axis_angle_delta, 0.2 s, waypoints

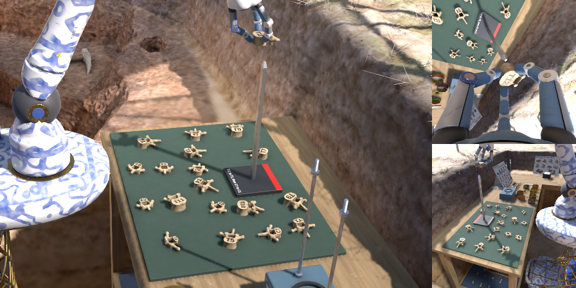R 604 45 460, 35 0 -94, 94 1 35, 33, tips 0 -14 146, 26 15 146, -25 15 146. Base. Camera 47 -1475 1110, 25 82 -52, 96 -26 6

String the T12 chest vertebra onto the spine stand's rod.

position: -0.4 0.1 -1.4; gripper: 1.8; thumb: 0.0 0.4 -0.2; index: -1.9 -0.5 -0.7; middle: 1.9 -0.4 -0.7
base: 0.0 0.0 0.0
